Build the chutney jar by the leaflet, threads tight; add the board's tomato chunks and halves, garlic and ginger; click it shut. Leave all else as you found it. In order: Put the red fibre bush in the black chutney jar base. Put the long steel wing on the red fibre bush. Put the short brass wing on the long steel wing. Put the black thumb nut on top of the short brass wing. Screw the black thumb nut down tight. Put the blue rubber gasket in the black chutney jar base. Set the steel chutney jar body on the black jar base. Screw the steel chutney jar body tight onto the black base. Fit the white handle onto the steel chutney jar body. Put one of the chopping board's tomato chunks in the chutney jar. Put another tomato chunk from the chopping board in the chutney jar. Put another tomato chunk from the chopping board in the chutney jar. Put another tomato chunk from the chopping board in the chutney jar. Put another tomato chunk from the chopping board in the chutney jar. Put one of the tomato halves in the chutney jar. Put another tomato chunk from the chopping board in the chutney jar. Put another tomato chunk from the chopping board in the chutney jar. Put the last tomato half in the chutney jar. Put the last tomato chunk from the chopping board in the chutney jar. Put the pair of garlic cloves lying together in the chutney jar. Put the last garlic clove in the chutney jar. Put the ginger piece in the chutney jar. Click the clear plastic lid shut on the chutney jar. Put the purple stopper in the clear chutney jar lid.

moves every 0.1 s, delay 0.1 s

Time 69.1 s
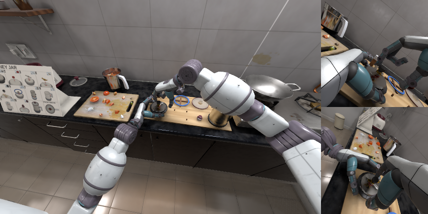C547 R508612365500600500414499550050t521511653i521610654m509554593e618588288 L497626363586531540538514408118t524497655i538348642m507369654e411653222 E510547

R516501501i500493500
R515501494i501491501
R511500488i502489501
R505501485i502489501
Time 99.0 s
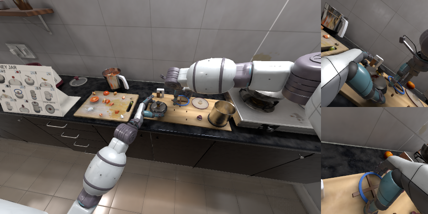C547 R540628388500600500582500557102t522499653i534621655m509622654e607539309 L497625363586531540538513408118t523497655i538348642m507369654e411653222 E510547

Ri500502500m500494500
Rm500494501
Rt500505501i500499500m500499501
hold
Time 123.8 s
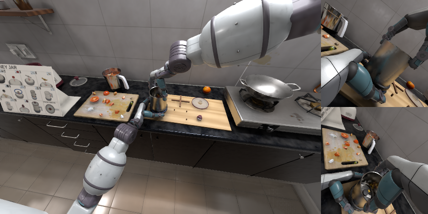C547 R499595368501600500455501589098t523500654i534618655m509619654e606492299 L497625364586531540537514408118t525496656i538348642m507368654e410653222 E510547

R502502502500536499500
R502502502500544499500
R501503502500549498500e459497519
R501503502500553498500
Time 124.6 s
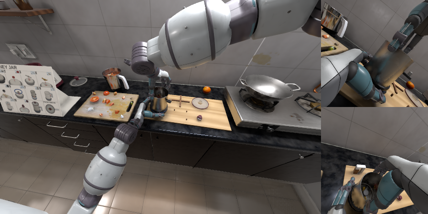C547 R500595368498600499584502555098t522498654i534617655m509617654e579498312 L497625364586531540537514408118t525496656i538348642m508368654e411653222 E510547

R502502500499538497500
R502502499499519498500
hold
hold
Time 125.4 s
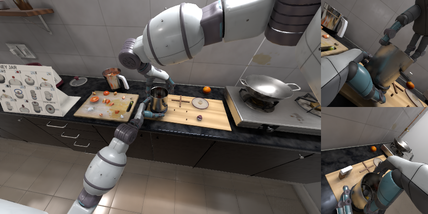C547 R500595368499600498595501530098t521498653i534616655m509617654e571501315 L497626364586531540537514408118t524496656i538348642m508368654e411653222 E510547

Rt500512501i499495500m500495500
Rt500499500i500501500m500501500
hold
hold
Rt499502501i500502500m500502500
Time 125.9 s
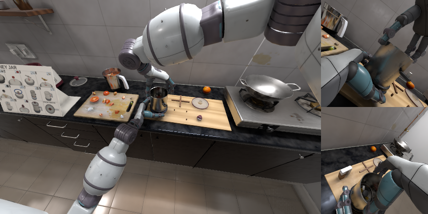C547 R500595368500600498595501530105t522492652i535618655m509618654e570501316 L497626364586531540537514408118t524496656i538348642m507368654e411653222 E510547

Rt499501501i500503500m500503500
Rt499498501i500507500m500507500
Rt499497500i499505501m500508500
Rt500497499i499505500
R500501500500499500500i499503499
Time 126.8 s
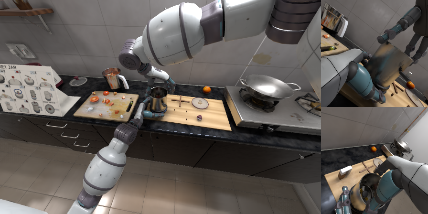C547 R500595368500600499591501541117t521487652i533622656m509627654e572499314 L497625363586531540537514408118t524496656i538348642m507368654e411653221 E510547

R499498500501450501500e538486486
R499498499500447501500
R499499500500447501500e552496482
R499500500500447502500e553500480
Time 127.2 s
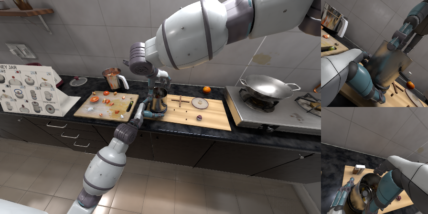C547 R499595368501600499548500588115t521489652i533622656m509627654e589496309 L497626364586531540537514408118t524496656i538348642m507368654e410653222 E510547

R499500500500447502500
R500500499500449502500e548510481
R500500499500455502500
R500499500501463502500i501506498e523497486
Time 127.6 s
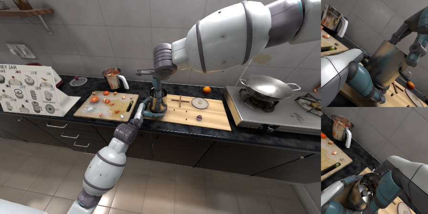C547 R499595368501600500469501595115t521489652i533622656m509627654e606498301 L497626364586531540537514408118t523496655i538348642m507368654e410653222 E510547

R499501500500467502500
R499499500499469501500i501507498e510500494
R500500500499471501500i500505498
R500499501500473502500i500504499e516526500
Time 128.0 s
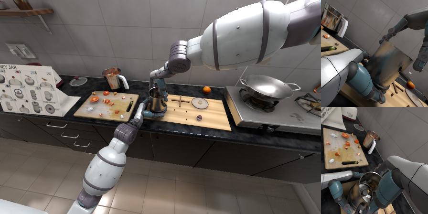C547 R499595368501600500430501572118t521489652i534627655m509627654e611498298 L497626364586531540537514408118t524496655i538348642m507368654e411653222 E510547

R499500501500474502500e521547503
R500500500500472501500e520564506 Le500500501
R501501500499470501500e511566508
R501501500499468501500
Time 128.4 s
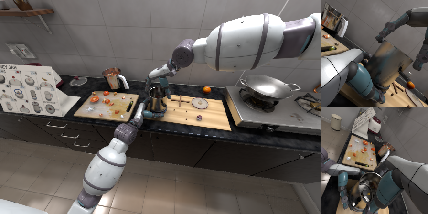C547 R499595368500600501410500543118t521489652i534628654m509627654e618521300 L497626363586531540537514408118t524496656i538348642m507368654e410653222 E510547

R500500501499465500500
R499500500500461500500
R498501500499460500500e474526517
R499501500499470500500
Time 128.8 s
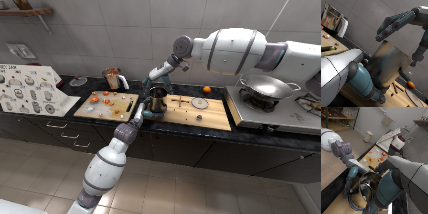C547 R499595368500600501400500491118t521489652i534628654m509627654e612536306 L497625363586531540538514408118t524496656i538348642m507368654e411653222 E510547

R499499500499484500500
R500500499499494500500
hold
R500500500500500499500
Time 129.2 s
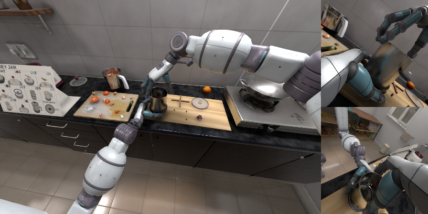C547 R499595368499600500405499470118t521489652i534628654m509627654e608538308 L497625363586531540537514408118t524496656i538348642m507368654e410653222 E510547

hold
Rt500504501i500498500m500499500
Rt500508501i500495500m500495500
Ri500495500
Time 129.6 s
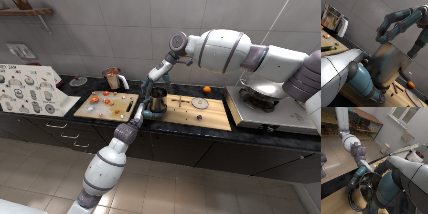C547 R499595368500600500405500470113t522492653i534625655m509626654e608537308 L497625363586531540537514408118t524496656i538348642m507368654e410653222 E510547

Rt500505500i500495500m500495500
Rt500504500i500495500m500495500
Rt500499500i500495500m500495500
Ri501500500m500495500
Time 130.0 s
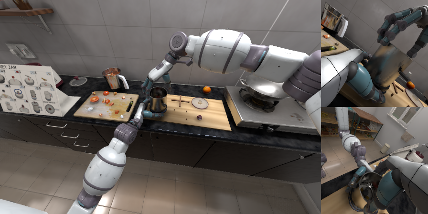C547 R499595368500600500405500470104t522495653i534620654m509619654e608538308 L497625363586531540537514408118t524496656i538348642m507368654e410653222 E510547

Rt500506501i500497501m500498500
Rt500522501i499491501m500492500
Rt501535500i499483501m499485499
R500500500500502500500t501539499i499481501m499481499
R499500500500517500500i499479502m500480499e512491493
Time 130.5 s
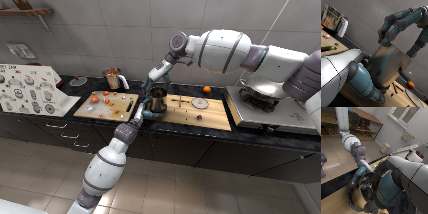C547 R499595368500600500404500473098t521499654i534618655m509618654e608537308 L497625363586531540537514408118t524496656i538348642m507368654e410653221 E510547

R499501500500534500500i499480501
R500501500500540500500i498480501e526474483
R501501500500537501500t502538499m499481499
R500501501501534500500e512464488
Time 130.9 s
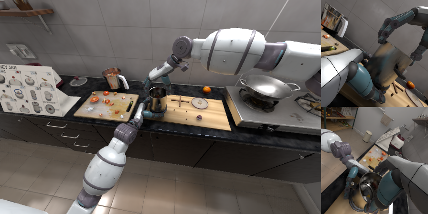C547 R499595368500600499404500527098t521499654i534618655m509618654e617528302 L497625364586531540537514408118t524496656i538348642m507368654e410653222 E510547

R500501501501533500500
R500501501501531500500e498461494
R500501501500529500500
R500501501500528500500e497487499
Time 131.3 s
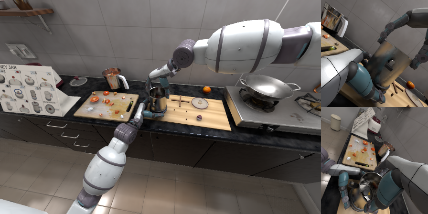C547 R499595368500600500425500566098t521499654i534618655m509617654e617513299 L497625364586531540537514408118t524496656i538348642m507368654e410653222 E510547

R500501501500531500500e500508503
R501501502500534500500
R501501502500536499500
R500501502500541499500
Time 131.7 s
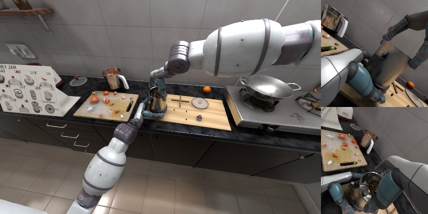C547 R499594368499600500458500591098t521499654i534618655m509617654e615514301 L497625363586531540537514408118t524496656i538348642m507368654e410653222 E510547

R500502501500545499500e470495517
R501502501500549499500
R502501502500552498500e452494524
R501502501500553498500e448496523
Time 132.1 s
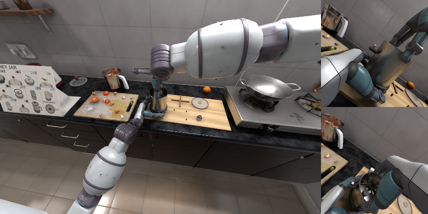C547 R499595368498600500527501596098t521499653i534617655m509617654e601513309 L497625364586531540537514408118t524496656i538348642m507368654e410653222 E510547

R501502501499553498500
R501502500499553498500e451508519
R501502500499553498500e448501516
R501502500499541498500e458491510
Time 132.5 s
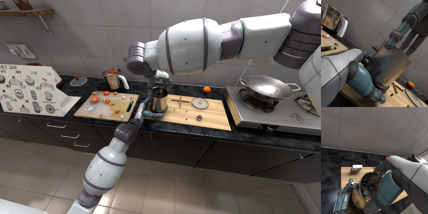C547 R499595368498600501590501544098t521498653i534617655m509617654e581513316 L497625363586531540537514408118t524496656i538348642m507368654e410652222 E510547

R501501500499524498500
R502501500499510498500
hold
hold
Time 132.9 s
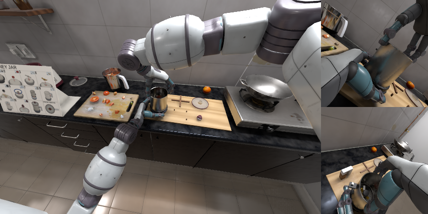C547 R499595368499600501595500531098t521498653i534617655m509617654e575512318 L497625364586531540537514408118t524496656i538348642m507368654e410653222 E510547

Rt503540499i499482501m500483499
Rt503538499i499483501
Rt501518501i499492501m500492500
Rt500499500i499500500m500499500
Ri500501500m500501500
hold
Rt500502501i500502500m500502500
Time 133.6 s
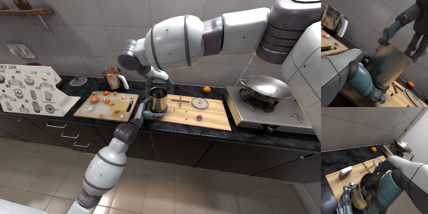C547 R500595368500600501595500531104t520493653i534618655m509618654e575512318 L497625363586531540537514408118t524496656i538348642m507368654e411653222 E510547

Rt500502501i500502500m500503500
Rt501498501i500506500m500506500
Rt501495500i500508500m500509500
Rt502495499i500507500
Rt501496499
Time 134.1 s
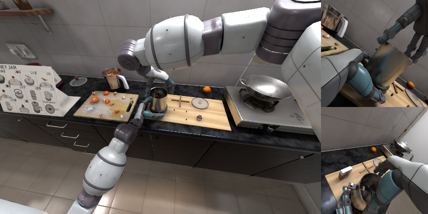C547 R500595368500600500595500531119t522488652i534628654m509627655e575512318 L497625363586531540537514408118t524496656i538348642m507368654e410653222 E510547

Rt501499500
Rt500501500
R499499500500487500500
R498499500500466501500e525487491
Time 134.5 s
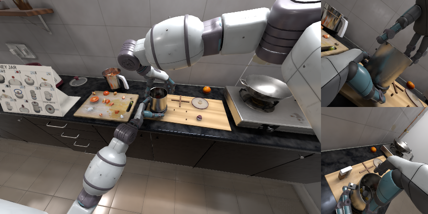C547 R500595368500600500593500537119t522487652i534626655m509627654e576512317 L497625363586531540537514408118t524496656i538348642m507368654e411653221 E510547

R499498500500451501500
R500498499500446501500e545488483
R500500500500446501500
R499500500500446501500e552499479
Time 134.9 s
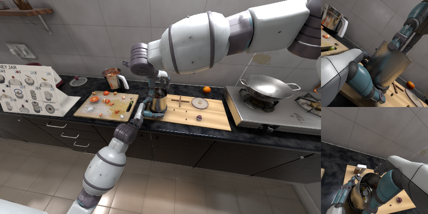C547 R499595368501600499535500594118t522488652i534626655m509627654e593507311 L497625363586531540537514408118t524496656i538348642m507368654e410653222 E510547

R499500500500447502500
R499499500500449502500e547506478
R500501499500453502500e537506481
R499499500500460502500e526497484
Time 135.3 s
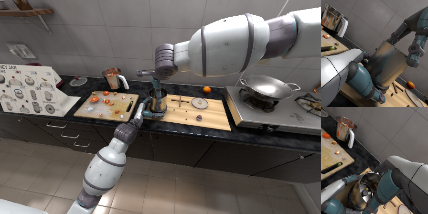C547 R499595368502600500465501594118t522488652i534626655m509627654e610509303 L497625363586531540537514408118t524496656i538348642m507368654e410653222 E510547

R499499500500465502500
R500500500500467502500e514504492
R500499501500469502500
R500499501500471502500
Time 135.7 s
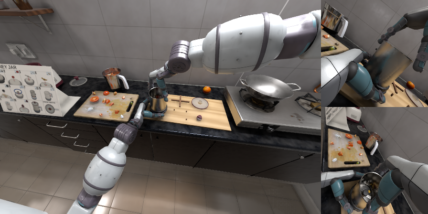C547 R499595368501600500430500571117t522489652i534626655m509627654e615509299 L497625363586531540537514408118t524496656i538348642m507368654e410653222 E510547

R499500501499471501500e509531502
R499500501499470501500e509553505
R500500500499468501500e505567507
R501501500499467501500e497571508
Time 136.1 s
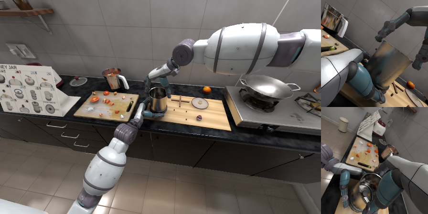C547 R498595367500600500404500529118t522488652i534626655m509627654e618528301 L497625363586531540537514408118t524496656i538348642m507368654e410653222 E510547

R500500500500464500500e484570511
R499500500500458500500e471562515
R499502500499457500500
R499501500499470500500
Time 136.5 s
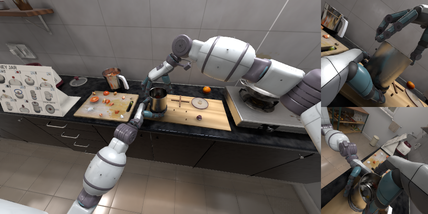C547 R498595367499600501404499472118t522488652i534626655m509627654e609552306 L497625363586531540538514408118t524496656i538348642m507368654e411653221 E510547

R499499500499485499500
R501500500499495499500
R500500500
hold
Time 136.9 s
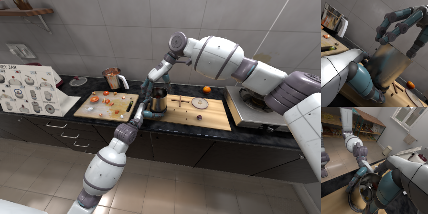C547 R498595367500600500407500464118t522488652i534626655m509627654e605553308 L497625363586531540538514408118t524496656i538348642m507368654e410653222 E510547

hold
Rt500506501i500500499m500498500
Rt500509501i500497500m500495500
Ri500498500
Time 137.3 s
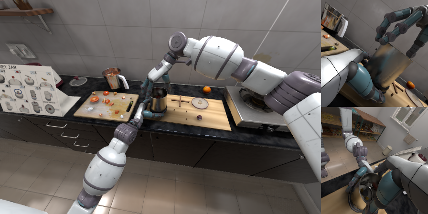C547 R498595367500600500406500465108t522494653i533621656m509624654e605553308 L497625363586531540537514408118t524496656i538348642m507368654e410653222 E510547

Rt499506500i500501499m500495500
Rt499500500i500507498m500495500
Rm501495500
Rm501495500
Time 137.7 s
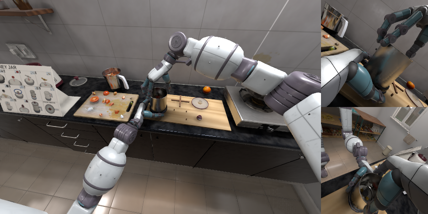C547 R498595367500600500406500465106t521494653i533623656m509619654e605553308 L497625363586531540538514408118t524496656i538348642m507368654e410653222 E510547

Rm500495500
Rt500503501m500499500
Rt501523502i500493502m500491500
Rt501542500i499484503m500483499
Rt502552497i499478504m499476498
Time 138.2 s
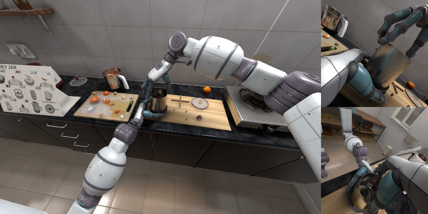C547 R498595367500600500406500465102t522497654i533622656m509618654e605553308 L497625363586531540538514408118t524496656i538348642m507368654e410653222 E510547

R499500500500504500500m499474497
R500501500500520500500t502549496m500473497
R500501500500537500500e532487483
R501501500500543500500m500474497
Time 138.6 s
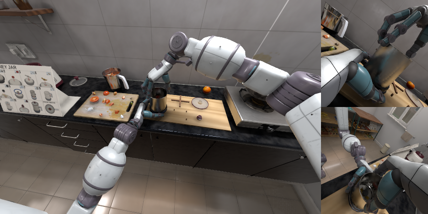C547 R498595368500600499400500491099t521499654i534620657m509617655e612551305 L497625363586531540537514408118t524496656i538348642m507368654e410653222 E510547

R501502500501540500500e527478485
R501502500501538500500
R500501500501536500500
R500501501501535500500e508474495
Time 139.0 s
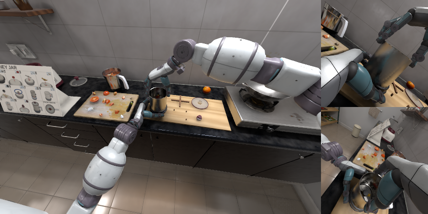C547 R499595368500600500411500546099t521499654i534620657m509617654e621542300 L497625364586531540537514408118t524496656i538348642m507368654e410653222 E510547

R500501501500534500500
R500501501500534499500e497482502
R500502501500536499500
R500502501500538499500
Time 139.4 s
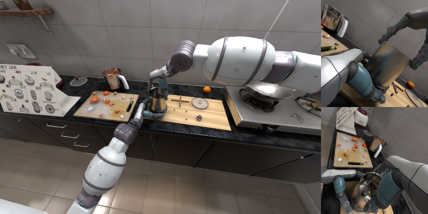C547 R499595368499600500445500583099t521499654i534620657m509617654e620535300 L497626364586531540537514408118t524496656i538348642m507368654e410653222 E510547

R501502501500541499500e479494514
R501502501500546498500
R501502501500550498500e461495523
R501502501499554498500
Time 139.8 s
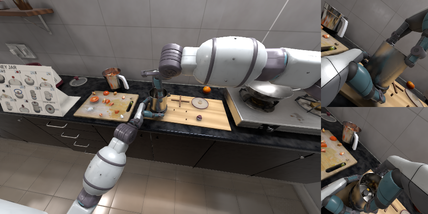C547 R499595368498600500507500600099t521499654i534620657m509617655e609533307 L497625364586531540537514408118t524496656i538348642m507368654e410653222 E510547

R501502501499555498500e446500526
R500502500499556498500e444483523
R501502500499549498500e449468517
R501502500498531497500e463470510
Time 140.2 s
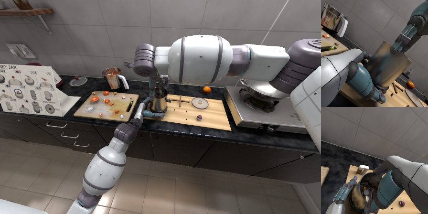C547 R499595368498600502574500567099t515500653i535619657m510618654e589528316 L497625364587531539537513408118t523496655i538348642m507368654e410653222 E510547

R502501499498515498500t511549496i496482502
Rt515548497m497471497e492496502
Rt517548497
hold
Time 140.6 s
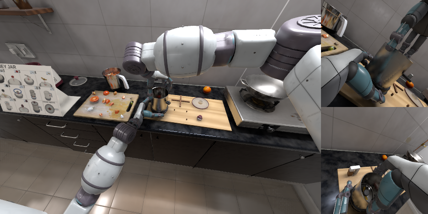C547 R500595368500600501581499559098t517501654i535620657m510619654e585523317 L497625363587531538536513407117t523495656i538348642m507369654e408652223 E510547

R499501500
R499501500499504500500e495498501
R499501500499509500500e490488501
R499501500499513501500t512547496i496481502e486482501
